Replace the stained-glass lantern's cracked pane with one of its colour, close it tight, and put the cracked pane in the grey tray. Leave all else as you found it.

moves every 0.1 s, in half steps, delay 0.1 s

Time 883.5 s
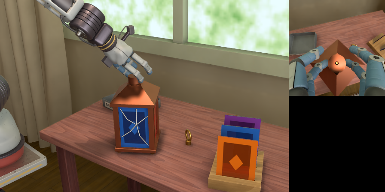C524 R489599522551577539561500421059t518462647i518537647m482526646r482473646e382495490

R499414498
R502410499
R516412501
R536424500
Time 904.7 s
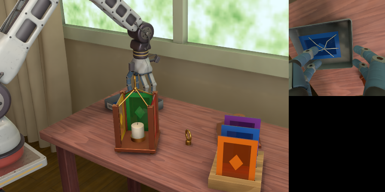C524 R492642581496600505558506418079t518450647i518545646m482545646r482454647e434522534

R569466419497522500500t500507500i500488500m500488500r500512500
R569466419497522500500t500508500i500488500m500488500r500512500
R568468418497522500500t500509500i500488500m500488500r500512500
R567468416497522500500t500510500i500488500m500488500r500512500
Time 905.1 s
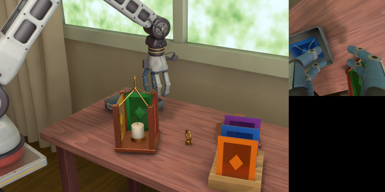C524 R506635563497600504543505410056t518459647i518531647m482531646r482467647e438521524

R565470417497524500500t500510500i500488500m500488500r500512500
R564472416497524500500t500511500i500495500m500494500r500511500
R561474412497522500500t500511500i500495500m500495500r500506500
R560474411497522500500t500511500i500497500m500497500r500504500
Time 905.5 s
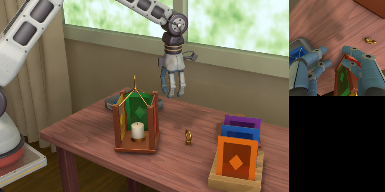C524 R521628545497600503527504404032t518472647i518520647m482520646r482480647e443522515

R559476409497524500500t500505500i500499500m500499500r500502499
R555478407497524500500t500503499i500492498m500493498r500508498
R554480406499522498500t500502500i500499500m500499500r500501500
R552480404499522498500
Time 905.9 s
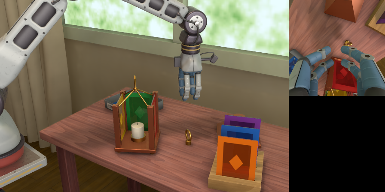C524 R533623526498600502510502401020t518480646i518515646m482516646r482486646e449524507

R551484403497524500500t500504499i500497499m500497499r500503499
R548486402497524500500t500501500i500501500m500501500r500498500
R547486403499522498500t500501500i500499500m500499500r500501500
R546488402499522498500t500504499i500495499m500495499r500504499
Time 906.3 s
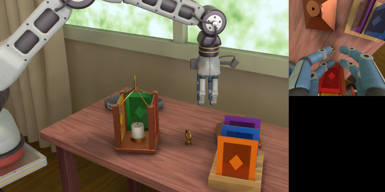C524 R544620505498600502493502400016t518482646i518514646m482515646r482486646e454528498

R544488400497524500500t500507497i500490496m500490496r500510496
R544488400497524500500t500501501i500503501m500502501r500497501
R544488406498522497500i500506502
R540490414499520498500
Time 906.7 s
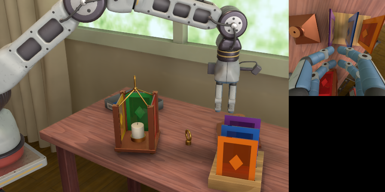C524 R554617484499600501476501403009t518486646i518511645m482511645r482489645e461535488

R530492434497516500500
R520496457497510500500t500499500r500499500
R510496480m500501500
hold
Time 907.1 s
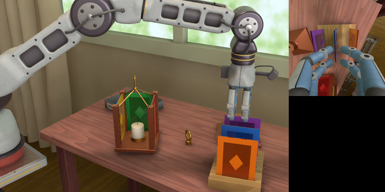C524 R560615472500600500466500406016t518484647i518516647m482516647r482484647e466543481

hold
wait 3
R501502502
hold
hold
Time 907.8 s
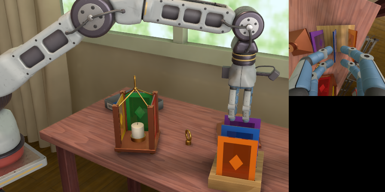C524 R560615471500600500466499406017t518483647i518516647m482516647r482484647e466544481

hold
R504516505
R508532507
R508542507
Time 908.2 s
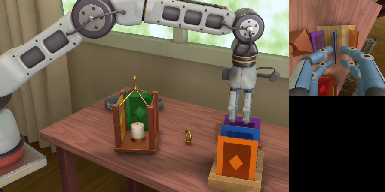C524 R560618472500600500466499406017t518483647i518516647m482516647r482484647e467544481

R504542502
R501540502
R500534500
R500518500
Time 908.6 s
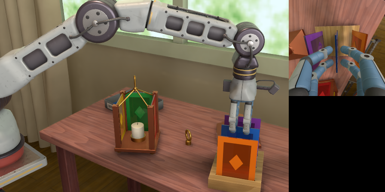C524 R561626473500600500466499406017t518483647i518516647m482516647r482484647e469547481

hold
hold
Rt500503500i500498500m500498500r500502500
Rt500506500i500495500m500495500r500506500
hold
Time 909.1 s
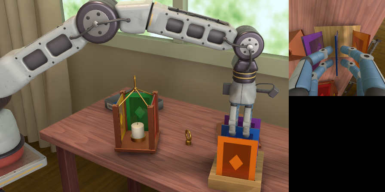C524 R561628473500600500466500406015t518485647i518515647m482516647r482484647e469548481

Rt500506500i500495500m500495500r500506500
Rt500506500i500495500m500495500r500506500
Rt500506500i500495500m500495500r500506500
R500498500i500494500m500495500r500505500
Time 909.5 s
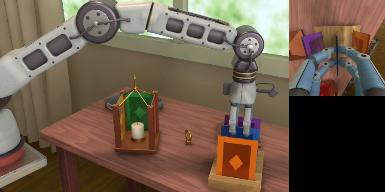C524 R561628473500600500466500406002t518492647i518510647m482510647r482491647e469547481

R500486500t500503498i500496498m500497498r500503498
R500474500t500507496i500490495m500491495r500509495
R500464500t500511494i500484492m500485492r500515492
R500460500t500513494i500483491m500484492r500517492
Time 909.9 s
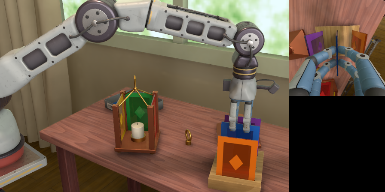C524 R561624473500600500466499406000t518493647i518508647m482508646r482493646e469547481

R492450503t500512494r500516492
R481442505
R457442510500498500500
R435450517500496500500
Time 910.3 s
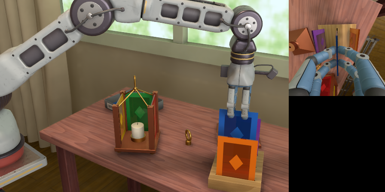C524 R558614473500600500466500406000t518494646i518508646m482508646r482494646e466543482

R417450523500494500500
R408450525501494502500
R405448528501494502500
R405448528500494500500
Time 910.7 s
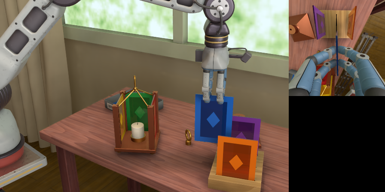C524 R540603478500600500470500405000t518494646i518508646m482508646r482494646e450524484

R404448529500492500500
R404448529501492502500
R404450533501494502500
R405454538500494503500
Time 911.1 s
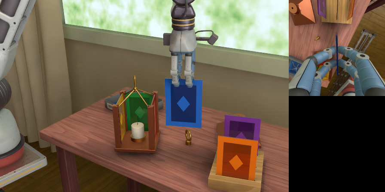C524 R520593484500600500475500403000t518494646i518508646m482508646r482494646e430509487

R407458544500494503500
R408460548500494500500
R410466557500494500500
R414474561501494502500
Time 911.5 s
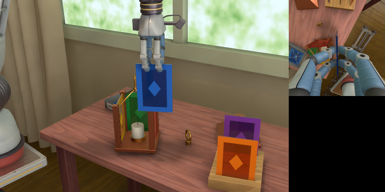C524 R500584494501600500480500402000t518494646i518508646m482508646r482494646e410500490

R428486560501494502500
R444496555501494502500
R470510536
R488516514
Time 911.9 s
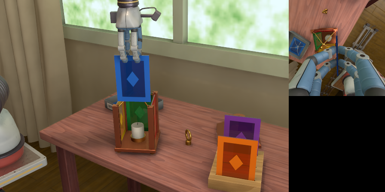C524 R485582506500600500484500401000t518494646i518508646m482508646r482494646e395497492

R498514501
R500508500
hold
hold
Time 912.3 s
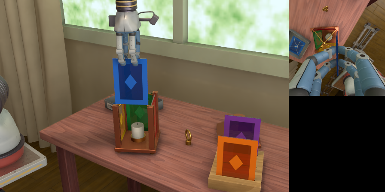C524 R485585506500600500484500401000t518494646i518508646m482508646r482494646e395497492

hold
hold
hold
R501502502
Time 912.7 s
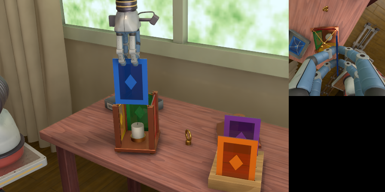C524 R485585506500600500484500401000t518494646i518508646m482508646r482494646e395497492

R504504505
R502504503
R501504502
R500506500
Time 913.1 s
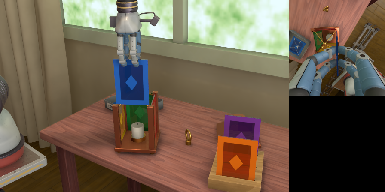C524 R485586507500600500484500401000t518494646i518508646m482508646r482494646e396497493

R500508500
R499508498
R500498500
hold
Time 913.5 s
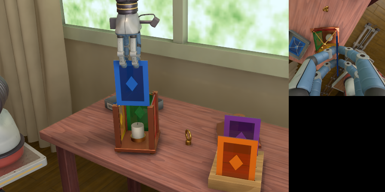C524 R485587507500600500484500401000t518494646i518508646m482508646r482494646e396497493

hold
hold
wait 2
R500496500
R500494500
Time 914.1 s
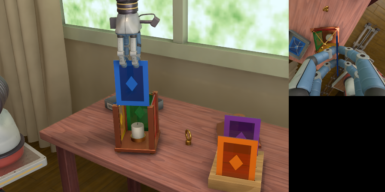C524 R485586507500600500484500401000t518494646i518508646m482508646r482494646e396497493

R500492500
R500492500
hold
hold
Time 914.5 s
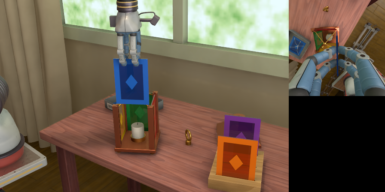C524 R485585507500600500484500401000t518494646i518508646m482508646r482494646e396497493

hold
hold
hold
R499498498
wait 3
R502500499
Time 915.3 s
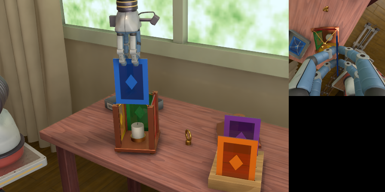C524 R485585507500600500484500401000t518494646i518508646m482508646r482494646e395497493

hold
R500502497500498500500
R499502498
R500504500
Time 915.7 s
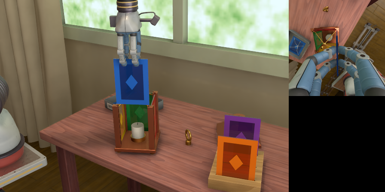C524 R485585507500600500484500401000t518494646i518508646m482508646r482494646e396497493

R500506500
R500510500t500511495i500482491r500514493
R500510500
R498508501
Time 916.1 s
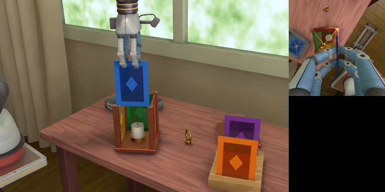C524 R485587506500600500485500401000t518494646i518508646m482508646r482494646e396497493

hold
R500500500
hold
hold
R500514500t500509496i500485493m500488495r500512495
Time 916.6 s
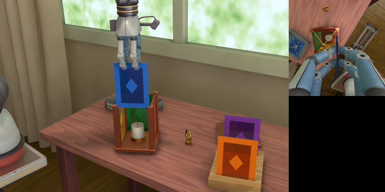C524 R485588507500600500485500401000t518494646i518508646m482508646r482494646e396497493

R499532498t500508496i500487494m500489496r500510496
R499546498t500507497i500489495m500491497r500508497
R500552497t500506497m500492497
R502556499503500498500i500490496r500507497
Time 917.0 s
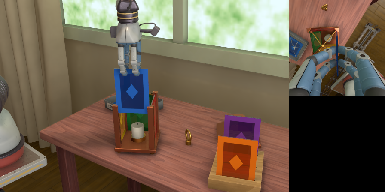C524 R485594506500600500485500401000t518494647i518508646m482508646r482493647e398497493

R500558497510500497500i500491496m500493497
R499556496519500495500t500506498r500506497
R499556496526500495500m500494497
R499548496531500494500
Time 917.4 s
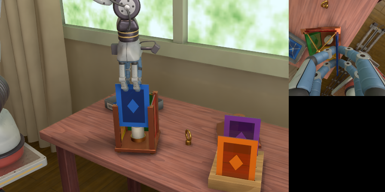C524 R485607506501600508485508401000t518493647i518508647m482508646r482493647e402498492

R501542494535500493500i500492496
R500536493535500493500t500506497m500495498
R500536493535500493500
R501530494531500494500
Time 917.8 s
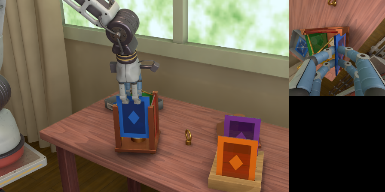C524 R485616506505595531485532406000t518493647i518508646m482508646r482492647e407499489

R501526494525500493500
R500522497518500497500i500493498
R500518497513500497500
R499516498510500497500
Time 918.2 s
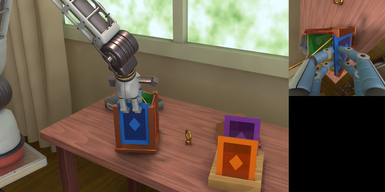C524 R485622505508587548487549414000t518492647i518508646m482508646r482492647e413502485

R499514498509500498500
hold
R500502500i500494497m500496499
R500500500502502499500
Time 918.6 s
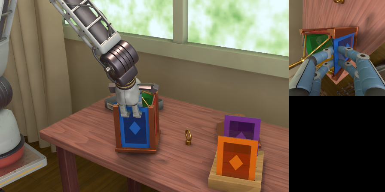C524 R485625505509584553487554417001t518491648i518508646m482508646r482491647e416503483

hold
hold
Rt500506497i500495498m500497499r500507497
R500498500t500502499i500498500m500499500r500502499
Rt500499500i500501500m500501500r500499500
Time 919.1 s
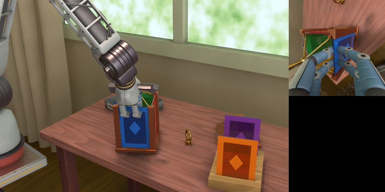C524 R485625505509584553487554417002t518491648i518509646m482509646r482491647e416503483

R500496500
Rt500499500i500501500m500501500r500499500
R500494500t500499500i500501500m500501500r500499500
R500484500500498500500t500497500i500503500m500503500r500497500
R502470499t500493499i500507500m500507500r500494499
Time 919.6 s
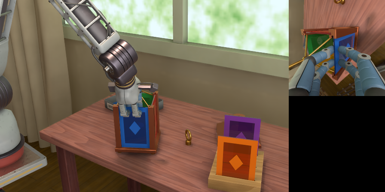C524 R485624505509584553487554417006t518489648i518510646m482510646r482489648e416503483

R505454494t500491499i500510500m500510500r500492499
R516442488499496496500t500490499i500512501m500512501r500490500
R550448489496490485500t500490500i500513501m500513501r500489500
R582466495495486476500t500490500i500513501m500513501r500488500
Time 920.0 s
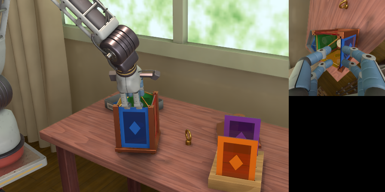C524 R488614503510584553491554416027t518478647i518521647m482521646r482480647e410501484

R601480500491482472500t500490500i500513500m500513500r500488500
R605486502490482470500t500490500i500512500m500512500r500488500
R606494509490482470500t500492500m500509500r500491500
R604500511490482470500m500504500
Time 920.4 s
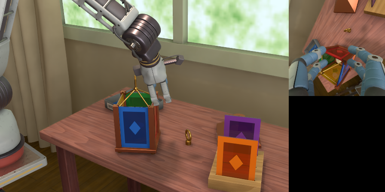C524 R509609504520584550512548413054t518466647i518536647m482536647r482467647e417503484

R605510515490480470500i500501500
R603516519488482471500
R601526523487482470500
R598534526487482470500
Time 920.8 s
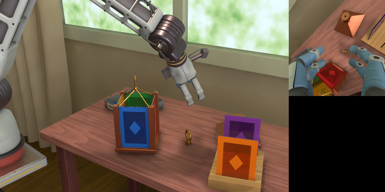C524 R532611507531583546534536413059t518463647i518538647m482538647r482463647e430509485

R595544528486484473500
R590548532486484475500
R585554535486486475500
R581558536486486475500
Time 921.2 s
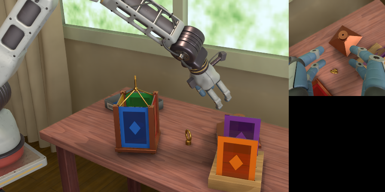C524 R552621514541581543550519416059t518463647i518538647m482538647r482463647e445519488

R575558535487486477500
R567554532490488480500
R551542524491492485500
R532528516494496489500
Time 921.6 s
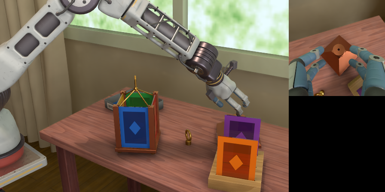C524 R568632521548578540560504420059t518463647i518538647m482538647r482463647e457531492

R516512508498498494500
hold
hold
hold
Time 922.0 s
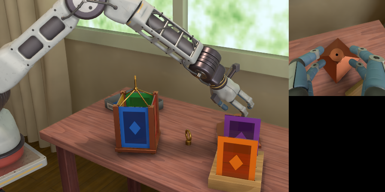C524 R571635522551577540561500421059t518463647i518538647m482538647r482463647e460535494

R505512504
R512524509
R518536514
R519536515
R518532514
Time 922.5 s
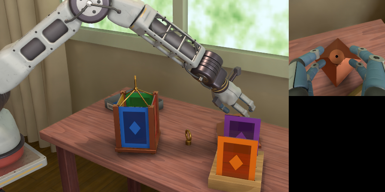C524 R573639524551577540561500421059t518463647i518538647m482538647r482463647e463538495

R514522512
R509512505
hold
hold
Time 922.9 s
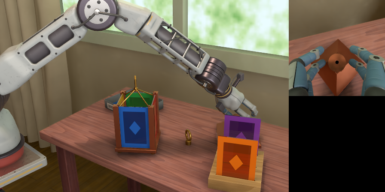C524 R576644527551577540561500421059t518463647i518538647m482538647r482463647e466543496

hold
R500500500m500491500r500509500
Rm500490502r500510502
Rt500500499m500481496r500519496
Rm500481496r500519496
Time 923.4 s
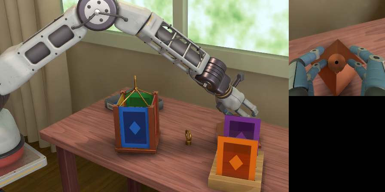C524 R576644526551576540561500421059t518463647i518538647m482532647r482468647e466543496

Rm500482495r500519495
Rm500482494r500518494
hold
hold
Rm500482495
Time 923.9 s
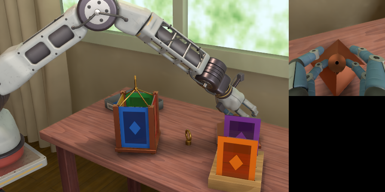C524 R576644526551576540561500421059t518463646i518538647m482526646r482473647e466543496

hold
Rm500483495
hold
R500496500
R500484500
R497466500
R490440500
R479422499
R458414497
